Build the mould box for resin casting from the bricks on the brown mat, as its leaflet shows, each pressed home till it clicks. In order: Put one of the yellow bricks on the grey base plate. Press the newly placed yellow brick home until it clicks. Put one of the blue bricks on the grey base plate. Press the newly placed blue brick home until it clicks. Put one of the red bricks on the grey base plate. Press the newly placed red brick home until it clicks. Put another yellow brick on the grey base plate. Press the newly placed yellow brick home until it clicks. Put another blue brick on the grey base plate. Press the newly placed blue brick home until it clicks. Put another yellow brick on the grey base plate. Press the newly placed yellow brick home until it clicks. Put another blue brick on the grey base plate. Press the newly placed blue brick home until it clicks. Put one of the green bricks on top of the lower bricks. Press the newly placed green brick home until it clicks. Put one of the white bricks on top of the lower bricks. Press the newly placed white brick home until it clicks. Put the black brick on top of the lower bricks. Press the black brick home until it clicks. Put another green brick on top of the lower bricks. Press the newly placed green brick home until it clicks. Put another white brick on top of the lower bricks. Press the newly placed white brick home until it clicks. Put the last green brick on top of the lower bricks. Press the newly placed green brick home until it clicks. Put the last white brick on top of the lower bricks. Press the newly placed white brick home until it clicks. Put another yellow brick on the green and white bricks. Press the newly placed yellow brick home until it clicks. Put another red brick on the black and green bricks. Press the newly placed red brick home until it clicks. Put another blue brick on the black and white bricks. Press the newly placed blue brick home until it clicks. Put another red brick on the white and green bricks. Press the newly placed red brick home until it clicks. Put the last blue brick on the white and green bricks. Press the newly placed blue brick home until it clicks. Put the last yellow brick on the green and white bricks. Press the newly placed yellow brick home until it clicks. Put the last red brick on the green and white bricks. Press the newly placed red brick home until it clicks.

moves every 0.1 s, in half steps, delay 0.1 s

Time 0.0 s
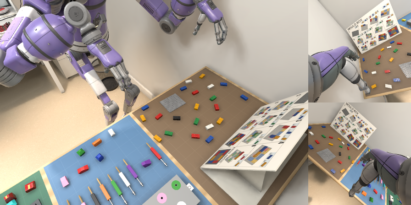C548 R462608378500600500576500435096t515488623i521606624m504606625r487607622e377587366 L550601431500600500424500565096t515512623i521394624m504394625r487393622e516611489

hold
Lm500502500
Li498500500m500519499r500511501
Li496500500m500544485r500542494
Li495500500m501555462r502563467
Lm502541456r503551448
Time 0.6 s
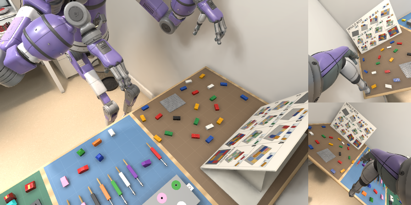C548 R462608378500600500576500435096t515488623i521606624m504606625r487607622e377587366 L550601431500600500424500565081t515512623i517394624m504439609r488437614e516611489

Li498500500r503524456
Lm501504487r501504478
Lm501501494r500501493
Li500501500m500500495r500499495
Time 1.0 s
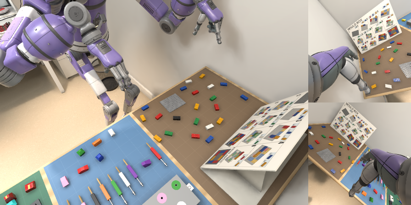C548 R462608378500600500576500435096t515488623i521606624m504606625r487607622e377587366 L550601431500600500424500565072t515512623i516395624m506456578r490461569e516611489

L495516487500504500500t500494501i500506501r500499497
L487540464500510500500t500489501i500511501
L480564445500514500500t500488501i500514498
L478578435500518500500t500489499i499514492
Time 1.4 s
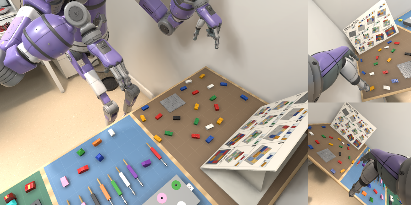C548 R461608378500600500576500435096t515488623i521606624m504606625r487607622e377587366 L548608424500600500428500569056t515502624i516407625m506456574r490460566e513614488

L479574441500516500500t500489494i500514485
L486550460500510500500t500487485i501512485e486514501
L490526478498506500500t500489484i501510491e498504507
L496510493t500491488i501510497
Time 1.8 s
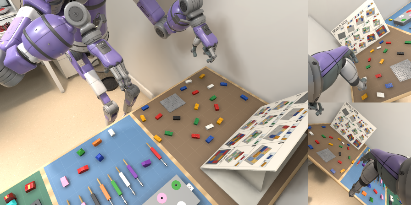C548 R461608378500600500576500435096t515488623i521606624m504606625r487607622e377587366 L545619415500600501434499575033t516488615i516423609m506456574r490460566e509617487

L500502498t501489495i501505500
L500500500500500500500t502490498i501505500
L500500500t501496500i500501500
Lt500501499i500503498m500500499r500500499 B500499500
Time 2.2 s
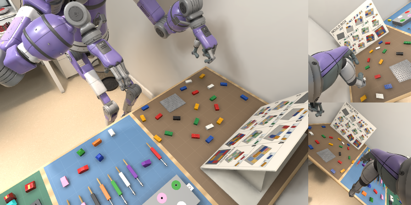C548 R462608378500600500576500435096t515488623i521606624m504606625r487607622e377587366 L545620415500600500434500575017t517475607i517431608m506456574r490460566e509617488

Lt500502500i500503500m501500500r499500500 B502496501
Lt500498500r499500500 B504492503
Lt500496500m500500501r500500501 B506487504
Lt500496500r501500500 B508483506
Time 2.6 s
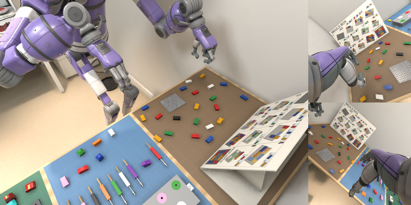C548 R461608375500600500576500436096t515488623i521606624m504606625r487607622e377587363 L544620413500600500434500575015t517475607i517434608m507457574r489460566e508617486

Lt500499499i500502499 B511479507
Lt500497499i501505498m500500498r500500498 B513475508
Lt500501500i500501500m500500499r499500500 B514471509
Lt500498500i500502500r500500499 B515468511
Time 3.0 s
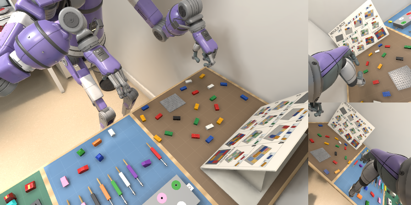C548 R461608367500600500578500437096t515488623i521606624m504606625r487607622e377587355 L544620406500600500432500574011t517473606i518437607m506457573r490460565e506617480

Lt501500501i500498501m500500501r500500501 B516467511
Li500498500 B517465512
B519462512
B520460513
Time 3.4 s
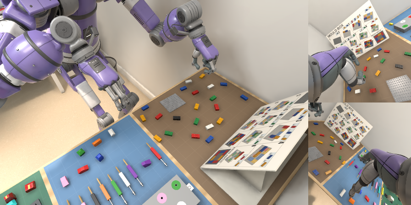C548 R461608352500600500580500440096t515488623i521606624m504606625r487607622e378587334 L542620394500600500430500571012t518472607i518434607m506457574r490460566e502617465

B520460513
B519461513
B519461513
B519462513
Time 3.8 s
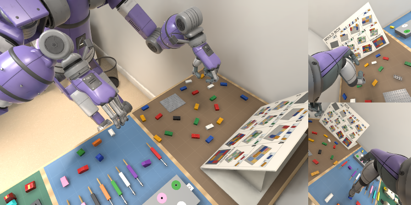C548 R462608335500600500582500443096t515488623i521606624m504606625r487607622e379587315 L541620380500600500427500568012t518472607i518434607m506457574r490460566e498617450

B519462513
B517465512
B516467511
B514470510
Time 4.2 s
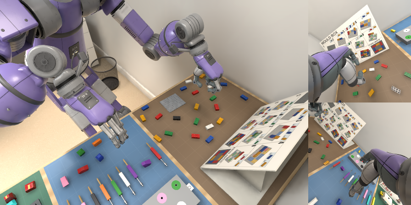C548 R463608321500600500584500446096t515488623i521606624m504606625r487607622e381587297 L540620369500600500425500566012t518472607i518434607m506457574r490460566e495617437

B513473508
B511477507
B510481506
B508485506
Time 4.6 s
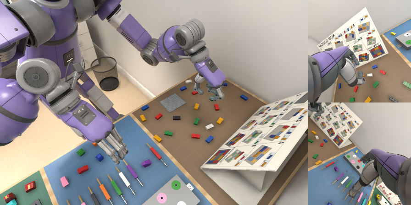C548 R464608311500600500585500448096t515488623i521606624m504606625r487607622e383587286 L540620360500600500423500564012t518472607i518434607m506457574r490460566e493617427

B506489504
B503493502
hold
hold
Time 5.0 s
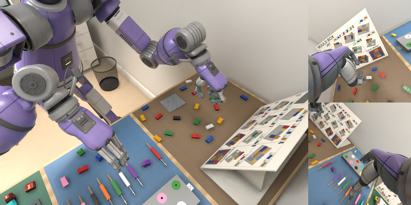C548 R464608308500600500586500449096t515488623i521606624m504606625r487607622e383587282 L540620358500600500423500563012t518472607i518434607m506457574r490460566e493617425

hold
hold
hold
L514524505t499503500i499497500
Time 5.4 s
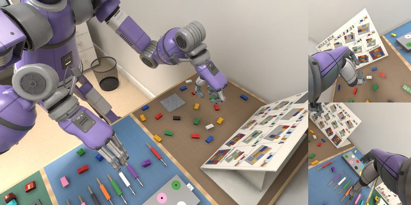C548 R464608308500600500586500449096t515488623i521606624m504606625r487607622e383587282 L540620358500600500423500564012t518472607i518434607m506457574r490460566e493617425

L530550513
L548580519
L557596523
L562610526
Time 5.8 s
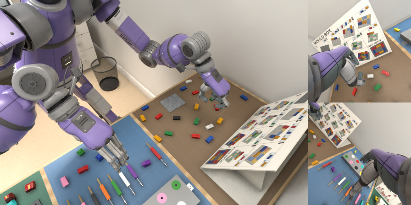C548 R464608308500600500586500449096t515488623i521606624m504606625r487607622e383587282 L547631361499600500423499564016t517475607i517431608m506457574r490460566e492619428

L562610526
L557606523
L548594519
L534570514
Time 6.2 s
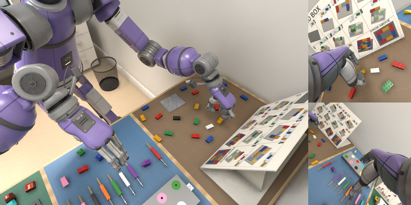C548 R464608308500600500586500449096t515488623i521606624m504606625r487607622e383587282 L560656366499600500423499564016t517475607i517431608m506457574r490460566e490621433

L520540507
L511518503
hold
hold
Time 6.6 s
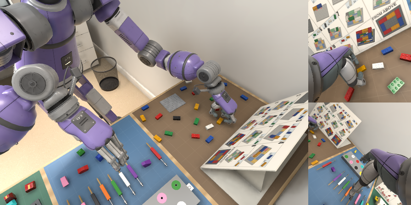C548 R464608308500600500586500449096t515488623i521606624m504606625r487607622e383587282 L563661368500600500423500564016t517475607i517431608m506457574r490460566e490621433

hold
L500514500t501495500i501505500
L500526500
L500522498
L500508498500500498500i500505500
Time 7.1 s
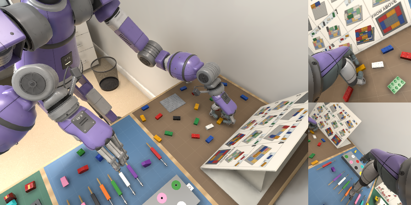C548 R464608308500600500586500449096t515488623i521606624m504606625r487607622e383587282 L563664368499600500423500564010t518471607i518435608m506457574r490460566e489622432

Li500505500
Lt499498499i500505500
Lt500497500i501505500
Lt500496500i501505500
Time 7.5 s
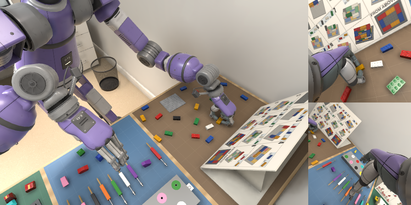C548 R464608308500600500586500449096t515488623i521606624m504606625r487607622e383587282 L563665367500600500423500564006t518470607i518440608m506457574r490460566e489622432

Lt500499499i500502499
L500498500t501496497i501504497m500500498r500500498
L500488500t501493496i501506495m500500497r500500497
L499474502m500500497
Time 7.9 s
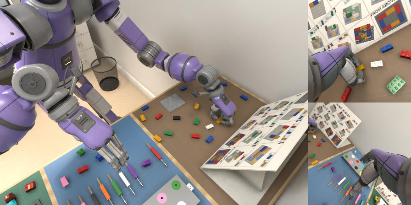C548 R464608308500600500586500449096t515488623i521606624m504606625r487607622e383587282 L563664367500600500423500563004t518468606i518441608m506457573r490460565e489622432

L479464515500504500500t500493497i501509496m500500497r500500497
L450464533500510500500m500500497r500500497
L421476554500516500500m500500497
L401492567500522502500m500500497r500500497
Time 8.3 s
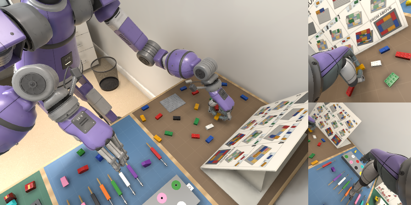C548 R464608308500600500586500449096t515488623i521606624m504606625r487607622e383587282 L559658371501600500425501566004t518467606i518441608m506457569r490460562e488623438

L390502574500524502500
L392504574500524502500m500500497r500499497
L403506565500522502500
L417510555500518502500
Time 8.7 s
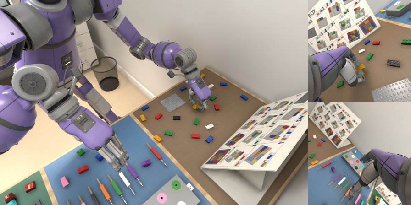C548 R464608308500600500586500449096t515488623i521606624m504606625r487607622e383587282 L538657385501600500436501577004t518467607i518441608m506457566r490459559e475628458

L440514539500512502500i502509495m500499498r500499498
L463516525500508502500
L482512513
hold
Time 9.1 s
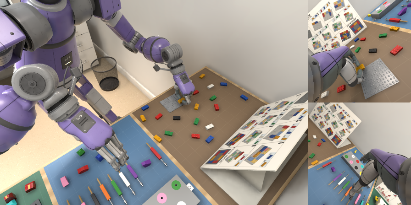C548 R464608308500600500586500449096t515488623i521606624m504606625r487607622e383587282 L524660393501600500443501582004t518467607i518441608m506456563r490458556e467627471

hold
L500500500
L500502500
L500510500
L500518500
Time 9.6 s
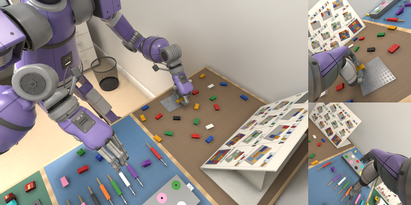C548 R464608308500600500586500449096t515488623i521606624m504606625r487607622e383587282 L524660394500600500444500583004t518467607i519441608m506456563r490458556e466627471

L500518500
L500514500
L500510500
L500506502
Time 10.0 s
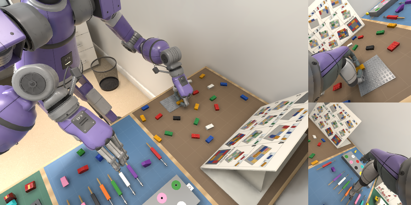C548 R464608308500600500586500449096t515488623i521606624m504606625r487607622e383587282 L524664394500600500444500583004t518467607i519441608m506456563r490458556e465627471

L500500502
L500494502
L500492500
hold
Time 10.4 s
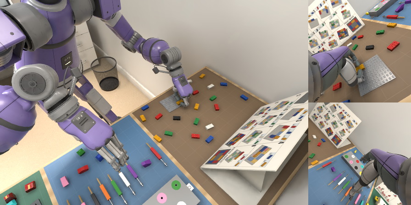C548 R464608308500600500586500449096t515488623i521606624m504606625r487607622e383587282 L524663394500600500444500583004t518468607i519441608m506456563r490458556e465627471

hold
hold
L500504500t500496498i501505498
L500506500t500500499i500501500
L500506500t500501500i500499500
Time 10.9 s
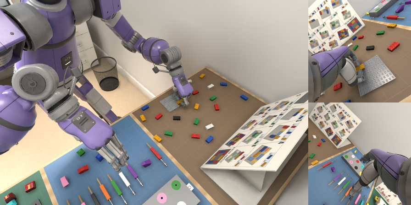C548 R464608308500600500586500449096t515488623i521606624m504606625r487607622e383587282 L524663394500600500444500583004t518468607i519441609m506456563r490458556e465627471

L500498500t500502500i500498499
L500484500t500503500i500498499
L500474500t500503500i500497500
L500480500i499496500m500500502r500501502
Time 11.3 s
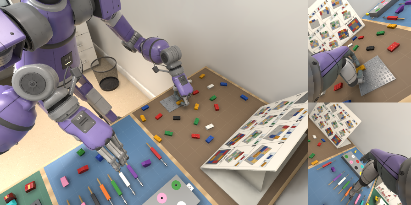C548 R464608308500600500586500449096t515488623i521606624m504606625r487607622e383587282 L524661394500600500444500583008t518470607i519439608m506456563r490458556e465627471

L500492500t499500500i499497500m500501506r500501505
Li499499500m500502507r500501505
Lm500501507r500501506
L500500500500492500500t500497500i500503500m500500506r500501506
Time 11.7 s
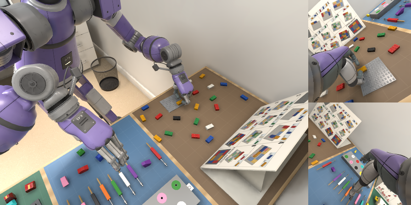C548 R464608308500600500586500449096t515488623i521606624m504606625r487607622e383587282 L524660394500600500444500583009t517471607i518436608m506457570r490459561e466627471

L498500500500456500500t500498499i500501499
L498500500500418500500t501496498i501504498m500499500r500500501e432548434
L496500501500396500500t500497500i500503500m500499501r500500501
L496500501502390500500t500499500i500502500m500499500e435542392
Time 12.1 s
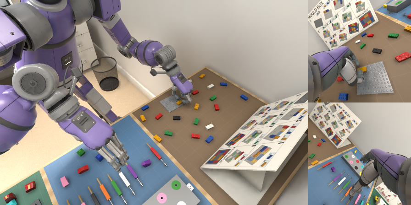C548 R464608308500600500586500449096t515488623i521606624m504606625r487607622e383587282 L524660394500600500412500548004t518467605i518439607m506456573r490460565e456634460

L496500501502390500500t500501501i500501501m500500501e477522413
L496500501502390500500t500501500i500501500e519508436
L499498502502388500500t500498499i500503499m500500499r500500498e524504420
L498498500502396500500t500499500i500501500m499500500r500499500
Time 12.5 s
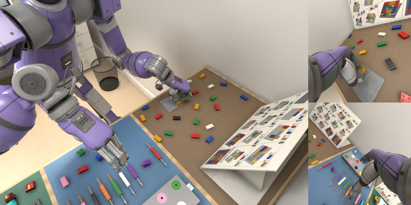C548 R464608308500600500586500449096t515488623i521606624m504606625r487607622e383587282 L523660394499600500402499481004t518468606i518440608m507456574r490460566e454637448

L497498497502434500500i500499500m500500501
L498500499502472500500t500500501m500500501r500500501
hold
hold
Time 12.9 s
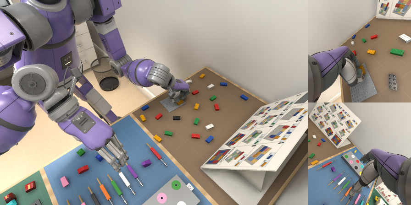C548 R464608308500600500586500449096t515488623i521606624m504606625r487607622e383587282 L523660394500600500417500445003t518466606i518440608m506456574r490460566e454637434

L500506500
L500514500
L498526500
L498534500
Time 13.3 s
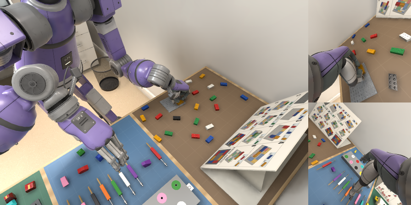C548 R464608308500600500586500449096t515488623i521606624m504606625r487607622e383587282 L523662394500600500417500445003t518466606i518440607m506456574r490460566e454637434

L496532501
L497532503500500502500i499498502
L497532503t500499501i499500502m500500499r500500499
Lt501497500i500503501m500500497r500500497
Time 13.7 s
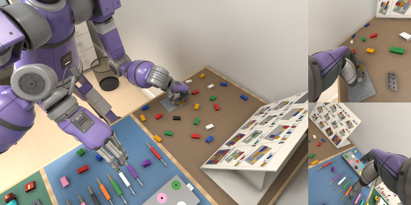C548 R464608308500600500586500449096t515488623i521606624m504606625r487607622e383587282 L523663394502600499417501445001t517464603i519440604m506456574r490460566e453637435

Lt501496501
Li500503502m500500497r500500497
Lm500500497r500500497
L494526499m500500497
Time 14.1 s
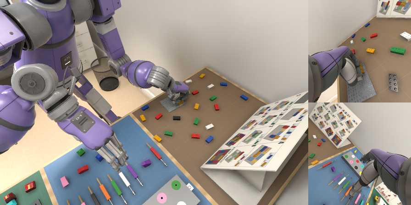C548 R464608308500600500586500449096t515488623i521606624m504606625r487607622e383587282 L523663395502600499417501444000t518462602i519442603m506456571r490460563e453638435

L496518501m500500497r500500497
L498512500
L500506500m500500497r500499497e507500504
L500500500t500501502m500500497
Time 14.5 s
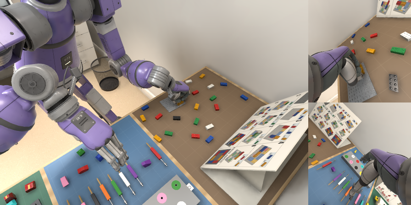C548 R464608308500600500586500449096t515488623i521606624m504606625r487607622e383587282 L523663395501600500417501445000t518460603i519443604m507456567r490459559e454638435

Lt500502502i500500503m500500497r500499498
Lt500503501i500499502m500499499r500499500
Lt500503501i500498502m500500501r500499501
Lm500500503r500500503
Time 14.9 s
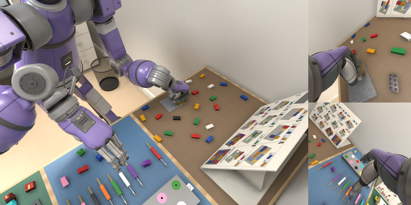C548 R464608308500600500586500449096t515488623i521606624m504606625r487607622e383587282 L523662395500600500417500445000t518463605i519444606m507456565r490458558e454638435

L500500500t499502501i499497502m500500503
L500490500t500504503i499495502m500500504r500501503
L504476501t499508502i498491502m500500505r500501505
L529468501498500499500t499510501i498490501m500500506r500501505
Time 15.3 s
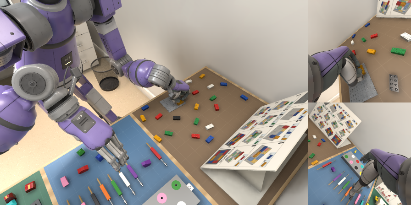C548 R464608308500600500586500449096t515488623i521606624m504606625r487607622e383587282 L523660395500600500417500445005t518467607i518438608m507456570r490459562e455637434

L559470504495498497500r500501504
L595484508493496496500t500505501
L622494509490496494500t500502500
L630500509490496492500e588468507
